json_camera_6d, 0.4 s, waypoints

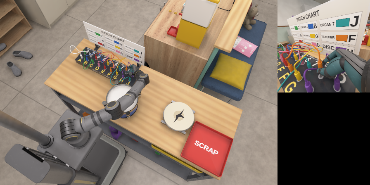R -86 -168 1400, -75 10 66, 24 -88 40, 3, tips 13 28 105, 14 49 106, 6 38 53. Base. Camera 1259, 0 -45 -89
{"arm": {"position": [-0.086, -0.168, 1.400], "rotation": [-0.619, -0.459, -0.637, 0.239, -0.883, 0.405], "gripper": 0.003, "thumb": [0.013, 0.028, 0.105], "index": [0.014, 0.049, 0.106], "middle": [0.006, 0.038, 0.053]}, "base": [0.000, 0.000, 0.000]}

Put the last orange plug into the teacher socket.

{"arm": {"position": [-0.088, -0.162, 1.402], "rotation": [-0.619, -0.466, -0.632, 0.240, -0.878, 0.414], "gripper": 0.000, "thumb": [0.014, 0.042, 0.101], "index": [0.016, 0.035, 0.101], "middle": [0.005, 0.037, 0.053]}, "base": [0.000, 0.000, 0.000]}
